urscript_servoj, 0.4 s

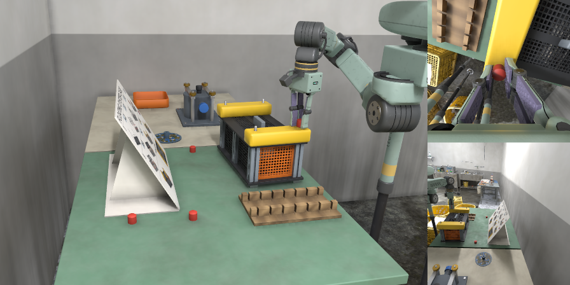R joints 92 107 -54 138 -51 100 33, 467 -68 196, 0 0 -100, 38 -92 0, 20. Torso joints 597. Base. Camera 898 1010 549, -15 -92 -35, -99 15 2
servoj([1.6010, 1.8670, -0.9370, 2.4043, -0.8944, 1.7410, 0.5693])
rq_move(213)
set_torso([0.597])
set_base([0.000, 0.000, 0.0000])

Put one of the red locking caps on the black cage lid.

servoj([1.5986, 1.8833, -0.9061, 2.3749, -0.8647, 1.7621, 0.5637])
rq_move(253)
set_base([0.000, 0.000, -0.0001])
